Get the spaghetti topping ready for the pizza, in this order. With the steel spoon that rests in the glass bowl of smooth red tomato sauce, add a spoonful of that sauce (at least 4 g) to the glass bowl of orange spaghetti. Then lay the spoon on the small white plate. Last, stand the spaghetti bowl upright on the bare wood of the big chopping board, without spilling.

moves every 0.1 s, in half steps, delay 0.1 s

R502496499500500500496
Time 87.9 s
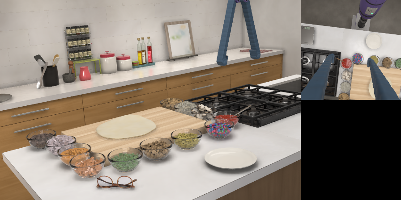C515 R595568650500600499418500443190e630445550

R503500501500498500500
R504508505500494500486
R508522514500486500500
R512536523500478500478
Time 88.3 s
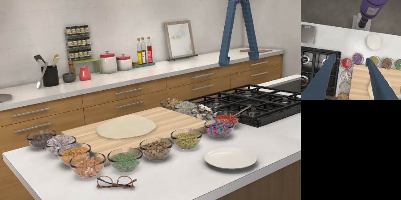C515 R596570652500600499421500438173e630446552

R517552534500468500500
R521564543502460499468
R526574550502454499500
R529582555503450501465
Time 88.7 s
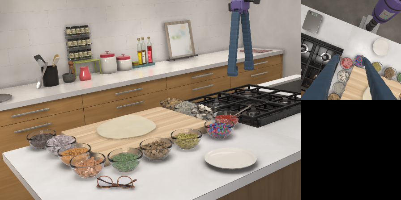C515 R600585661501600499443499418125e630452562

R528584558503450501500
R529584555503448501469
R528580553504450500500
R527576551504452498480
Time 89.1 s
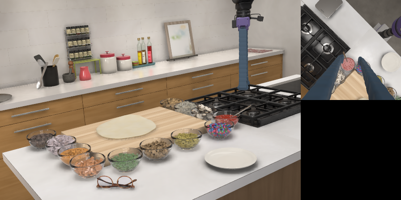C515 R606604674500600498479498402078e631462576

R524566544504458498500
R518552536504468500496
R512534523504478500500
R508518514504486500500
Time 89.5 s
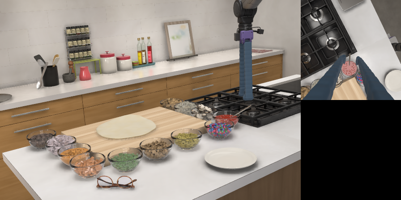C515 R610617682500600499505499400060e631470585

R505510507502492499500
hold
hold
hold
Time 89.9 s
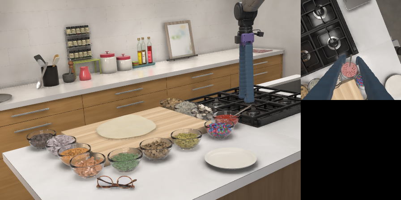C515 R610619683500600499509499400060e631471586

hold
hold
hold
R503494497
hold
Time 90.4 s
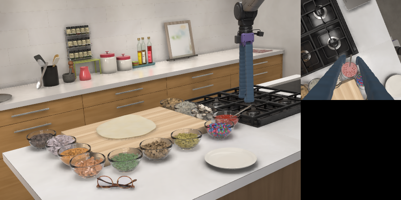C515 R611618683500600500508500400060e632471586

hold
hold
R499506498500500500495
R498518496500500500482
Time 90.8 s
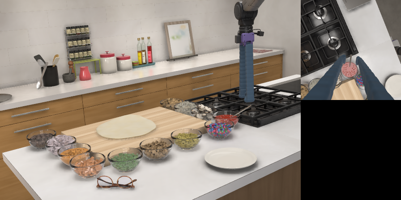C515 R611619683500600500508500400055e631471586

R499538498
R501550497503498501492
R502552499
R501544497500500500496
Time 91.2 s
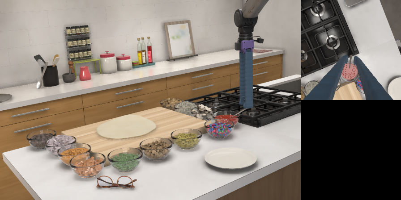C515 R610629683500600500509500400034e631473588

R500536500
R500524500
R501508497
R501500497503500501500
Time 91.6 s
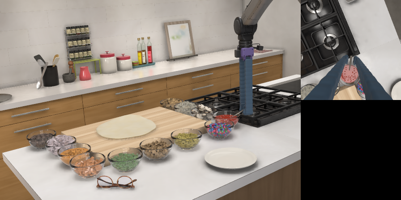C515 R610636683500600500509500400030e630476591

R501498497
R501496497500500500470
hold
hold
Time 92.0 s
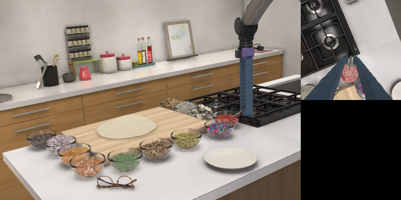C515 R610636683500600500509500400006e630476591

hold
hold
hold
hold
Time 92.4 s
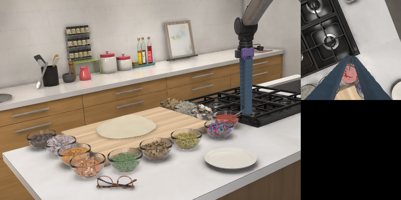C515 R610636683500600500509500400005e630476591

R504496498500500504500
R508494499500500509500
R513494499500500515500
R514494498498500521500
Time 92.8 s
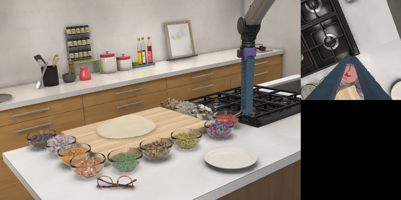C515 R611636683494600500509500400005e634475591

R513492501498500521500
R512492501498500521500
R507490497499500518500
R507488497498500516500
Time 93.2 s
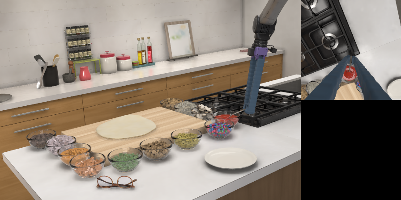C515 R614635683480598499509500400005e644475592

R507486497498500514500
R506486499498500514500
R504486500499500513500
R504486498499500513500
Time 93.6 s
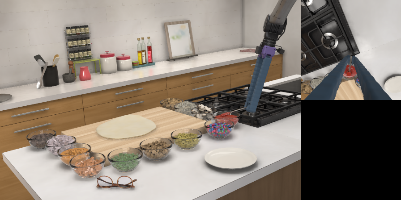C515 R615632683469595497509500400005e650476593

R504484498499502513500
R502484499499500512500
R501478497499500512500
R502476499499500513500
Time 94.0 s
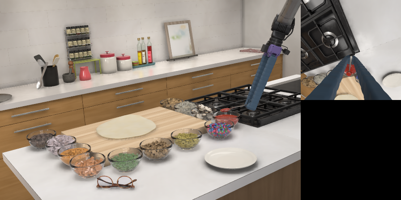C515 R615629683461592497509500400005e655476593

R504476498499500512500
R501480497500500509500
R499488498
hold
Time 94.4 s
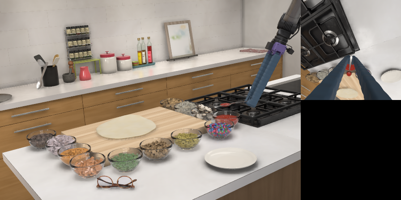C515 R615626683455589496509500400005e658476593

hold
hold
hold
hold
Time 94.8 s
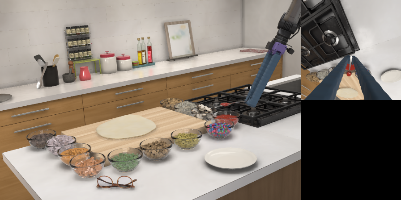C515 R615626683455589496509500400005e658476593

hold
hold
hold
R493494494
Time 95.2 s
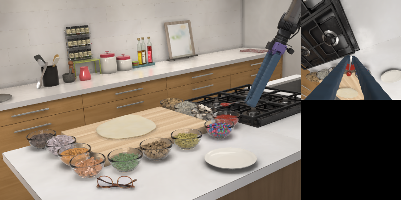C515 R615626683455589496509500400005e658476593

R483490490
R467482484500498500500
R450476476
R431474467500496500500
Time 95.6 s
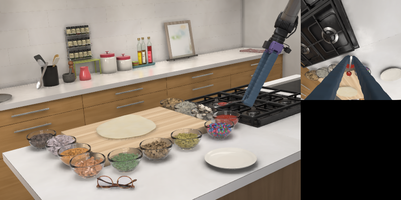C515 R608623680456590496509500400005e654473590

R415474461498494501500
R405482459498494501500
R403492458
R401496454499496503500
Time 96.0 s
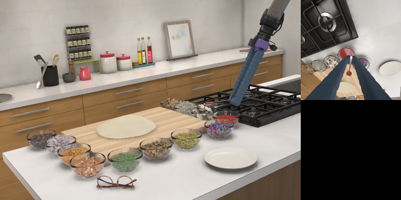C515 R588620671457590494513500401005e643468585

R401496454499494503500
R404500455
R402500456499496503500
R401498454499494503500
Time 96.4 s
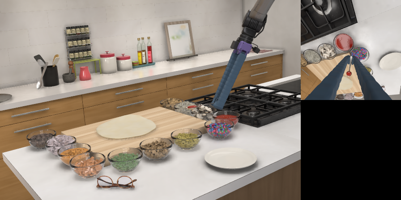C515 R565620661457590492516499401005e631466581

R402498456
R400500457500496504500
R402498456502496504500
R404498455501496502500
